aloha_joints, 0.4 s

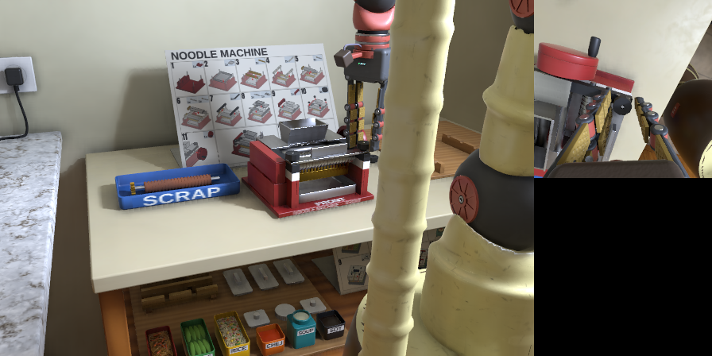R joints 8 -8 28 107 0 55 57, 464 -59 131, -2 0 -100, -91 -42 2, 35. Torso joints 120. Camera -359 430 432, 87 -30 -38, -32 -95 0
[0.138, -0.143, 0.482, 1.861, 0.001, 0.957, 1.003, 0.26, 0.120]

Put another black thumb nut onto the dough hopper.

[0.140, -0.154, 0.461, 1.850, 0.000, 1.001, 1.001, 0.26, 0.120]
